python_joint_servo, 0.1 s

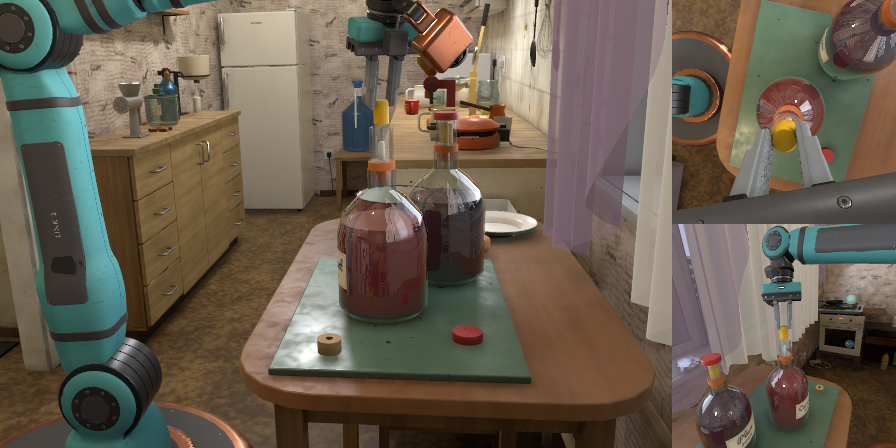R joints -16 -10 94 14 101 70, 497 177 364, -16 20 -97, 79 61 0, 23. Camera 762 -828 442, -31 91 -26, 95 32 -3
arm.servo_j([-0.272, -0.167, 1.640, 0.246, 1.761, 1.225])
arm.gripper.move(0.023)

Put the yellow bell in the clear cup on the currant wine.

arm.servo_j([-0.272, -0.171, 1.671, 0.244, 1.735, 1.219])
arm.gripper.move(0.020)
